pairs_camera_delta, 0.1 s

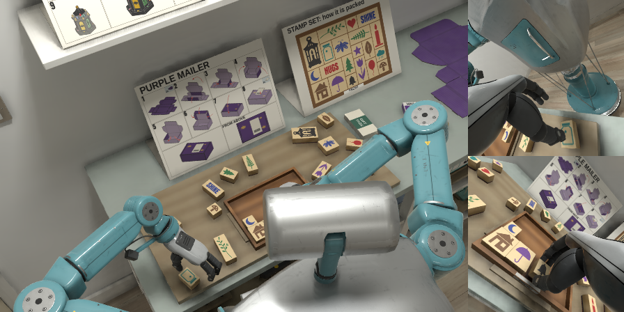R 149 153 1330, 5 65 75, -47 -65 59, 27, tips 15 25 124, 21 66 126, 4 68 125. L -93 277 1195, 5 65 76, -95 -19 23, 66, tips 16 -6 125, 21 -87 125, 4 -87 126. Base. Camera 1182, -5 -65 -76

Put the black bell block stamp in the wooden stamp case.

R: position x=-3 y=+11 z=+8 rotation rx=+0.0 ry=+0.3 rz=+0.1 grip=-15 thumb thumb_x=+1 thumb_y=+10 thumb_z=-2 index index_x=+0 index_y=-8 index_z=-2 middle middle_x=+0 middle_y=-3 middle_z=-1 | L: position x=+0 y=+0 z=+0 grip=-1 thumb thumb_x=+0 thumb_y=-1 thumb_z=+0 index index_x=+0 index_y=+0 index_z=+0 middle middle_x=+0 middle_y=+0 middle_z=+0
